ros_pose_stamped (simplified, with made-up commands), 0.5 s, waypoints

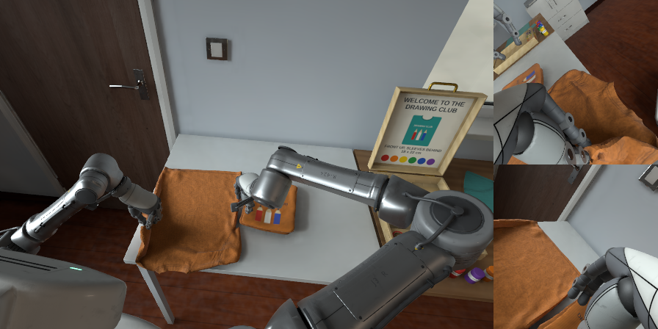R 547 -171 192, 8 4 -100, 89 45 9, 41, tips 14 22 134, 25 79 136, 6 80 135, -11 80 131. L 478 126 110, 0 6 -100, -3 100 6, 0, tips 17 -41 135, 26 -53 135, 6 -54 135, -11 -52 132. Base. Camera 25 -223 863, 71 7 -70, 13 -99 4
right_pose: {position: {x: 0.5468, y: -0.1708, z: 0.1915}, orientation: {x: 0.524, y: 0.850, z: 0.039, w: 0.023}}
right_gripper: {position: 0.0413}
right_thumb: {thumb_x: 0.0138, thumb_y: 0.0219, thumb_z: 0.1343}
right_index: {index_x: 0.0245, index_y: 0.0793, index_z: 0.1360}
right_middle: {middle_x: 0.0063, middle_y: 0.0795, middle_z: 0.1354}
right_ring: {ring_x: -0.0112, ring_y: 0.0799, ring_z: 0.1312}
left_pose: {position: {x: 0.4781, y: 0.1257, z: 0.1098}, orientation: {x: 0.017, y: -0.999, z: -0.031, w: 0.001}}
left_gripper: {position: 0.0000}
left_thumb: {thumb_x: 0.0168, thumb_y: -0.0408, thumb_z: 0.1352}
left_index: {index_x: 0.0264, index_y: -0.0532, index_z: 0.1354}
left_middle: {middle_x: 0.0062, middle_y: -0.0538, middle_z: 0.1351}
left_ring: {ring_x: -0.0112, ring_y: -0.0517, ring_z: 0.1315}
base: {forward: 0.0000, left: 0.0000, turn_left: 0.000}

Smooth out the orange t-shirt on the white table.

right_pose: {position: {x: 0.5469, y: -0.1710, z: 0.1914}, orientation: {x: 0.524, y: 0.851, z: 0.039, w: 0.022}}
right_thumb: {thumb_x: 0.0138, thumb_y: 0.0220, thumb_z: 0.1343}
right_ring: {ring_x: -0.0112, ring_y: 0.0800, ring_z: 0.1312}
left_pose: {position: {x: 0.4811, y: 0.0759, z: 0.0971}, orientation: {x: 0.017, y: -0.992, z: -0.127, w: 0.001}}
left_thumb: {thumb_x: 0.0208, thumb_y: -0.0757, thumb_z: 0.1192}
left_index: {index_x: 0.0199, index_y: -0.0353, index_z: 0.1274}
left_middle: {middle_x: 0.0058, middle_y: -0.0455, middle_z: 0.1307}
left_ring: {ring_x: -0.0112, ring_y: -0.0519, ring_z: 0.1315}
base: {forward: -0.0002, left: 0.0001, turn_left: 0.000}
